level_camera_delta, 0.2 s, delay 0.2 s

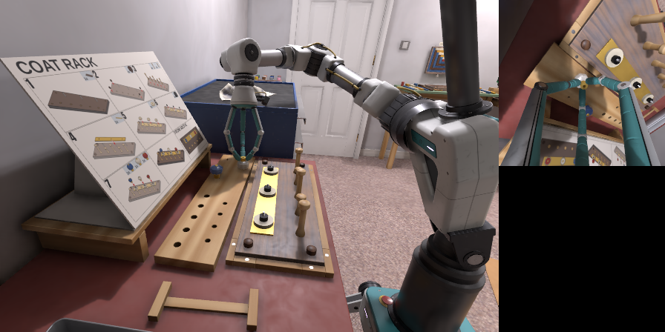R -10 308 727, 1 96 -29, 6 -29 -96, 13, tips 0 -9 200, 13 8 200, -12 8 201. Base. Camera 362, 1 42 91, 100 -3 0

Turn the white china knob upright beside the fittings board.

R500500500500500500487t500508497i489494496m512493495
